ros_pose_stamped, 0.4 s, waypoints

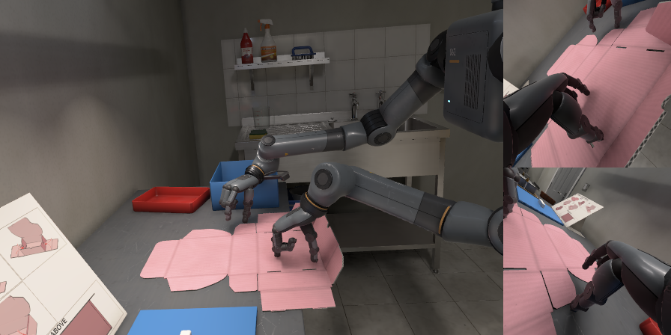R 687 -170 39, 27 35 -90, 56 70 45, 47, tips 17 -5 124, 26 74 125, 6 44 75, -13 40 67. L 508 46 21, -3 0 -100, -97 25 3, 52, tips 18 1 124, 28 -92 125, 6 -43 75, -13 -41 67. Base. Camera 475 931 469, 13 -96 -25, -99 -11 -7
right_pose: {position: {x: 0.6870, y: -0.1705, z: 0.0395}, orientation: {x: 0.324, y: 0.918, z: 0.217, w: 0.071}}
right_gripper: {position: 0.0468}
right_thumb: {thumb_x: 0.0168, thumb_y: -0.0046, thumb_z: 0.1237}
right_index: {index_x: 0.0259, index_y: 0.0735, index_z: 0.1253}
right_middle: {middle_x: 0.0056, middle_y: 0.0439, middle_z: 0.0750}
right_ring: {ring_x: -0.0131, ring_y: 0.0403, ring_z: 0.0669}
left_pose: {position: {x: 0.5079, y: 0.0462, z: 0.0211}, orientation: {x: 0.614, y: -0.789, z: -0.009, w: 0.012}}
left_gripper: {position: 0.0520}
left_thumb: {thumb_x: 0.0176, thumb_y: 0.0008, thumb_z: 0.1236}
left_index: {index_x: 0.0277, index_y: -0.0921, index_z: 0.1247}
left_middle: {middle_x: 0.0056, middle_y: -0.0434, middle_z: 0.0752}
left_ring: {ring_x: -0.0131, ring_y: -0.0405, ring_z: 0.0667}
base: {forward: 0.0000, left: 0.0000, turn_left: 0.000}

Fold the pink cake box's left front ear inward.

right_pose: {position: {x: 0.6787, y: -0.1534, z: 0.0590}, orientation: {x: 0.289, y: 0.935, z: 0.196, w: 0.055}}
right_gripper: {position: 0.0371}
right_thumb: {thumb_x: 0.0167, thumb_y: 0.0056, thumb_z: 0.1238}
right_index: {index_x: 0.0259, index_y: 0.0701, index_z: 0.1253}
right_middle: {middle_x: 0.0056, middle_y: 0.0434, middle_z: 0.0752}
right_ring: {ring_x: -0.0131, ring_y: 0.0403, ring_z: 0.0667}
left_pose: {position: {x: 0.5024, y: 0.0486, z: 0.0125}, orientation: {x: 0.608, y: -0.792, z: -0.048, w: 0.040}}
left_gripper: {position: 0.0514}
left_thumb: {thumb_x: 0.0170, thumb_y: 0.0000, thumb_z: 0.1236}
left_index: {index_x: 0.0276, index_y: -0.0923, index_z: 0.1247}
left_middle: {middle_x: 0.0056, middle_y: -0.0434, middle_z: 0.0753}
left_ring: {ring_x: -0.0132, ring_y: -0.0405, ring_z: 0.0668}
